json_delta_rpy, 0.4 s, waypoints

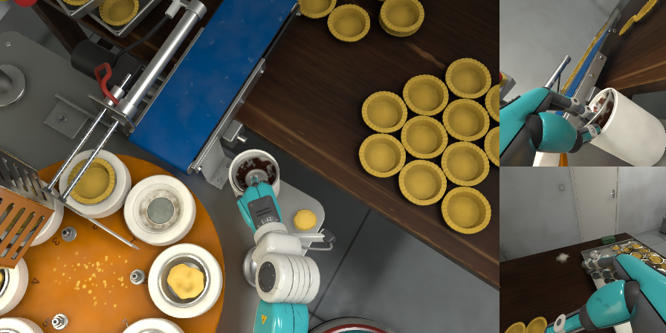R 394 -17 312, 55 67 -50, 76 -65 -3, 63, tips 10 -8 81, 14 69 82, 3 70 83, -8 70 80, -19 69 68. L 208 396 58, 29 34 -90, -57 -69 -44, 2, tips 10 -24 82, 15 -35 83, 5 -37 82, -6 -27 37, -15 -28 34. Camera 77 285 764, 21 20 -96, 52 -85 -6

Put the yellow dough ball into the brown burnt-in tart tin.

{"right": {"position": {"x": 0.2, "y": 0.0, "z": 0.0}, "rotation": {"roll": 0.1, "pitch": -0.1, "yaw": 0.0}}, "left": {"position": {"x": -4.4, "y": -15.5, "z": 22.5}, "rotation": {"roll": 0.0, "pitch": 3.7, "yaw": -4.8}, "grip": 0.27, "thumb": {"thumb_x": -0.1, "thumb_y": 7.3, "thumb_z": 0.2}, "index": {"index_x": 0.0, "index_y": -9.0, "index_z": 0.0}, "middle": {"middle_x": -0.1, "middle_y": -7.8, "middle_z": 0.3}, "ring": {"ring_x": 0.0, "ring_y": 0.0, "ring_z": 3.1}, "little": {"little_x": 0.9, "little_y": 1.2, "little_z": 3.9}}}
